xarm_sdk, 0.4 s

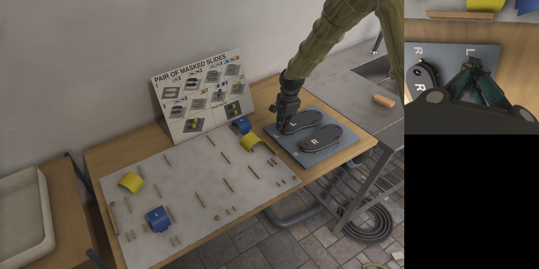R 467 -720 62, 0 -1 -100, 61 -79 0, 0. Base. Camera 392 133 853, 33 -62 -71, -91 -41 -7
arm.set_servo_cartesian([466.7, -720.5, 62.1, 179.8, 0.2, 37.8])
arm.set_gripper_position(0)
base.move(0.0, 0.0, 0.0)

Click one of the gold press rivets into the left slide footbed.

arm.set_servo_cartesian([469.3, -712.6, 81.3, 180.1, -0.2, 37.8])
base.move(0.0, 0.1, 0.0)
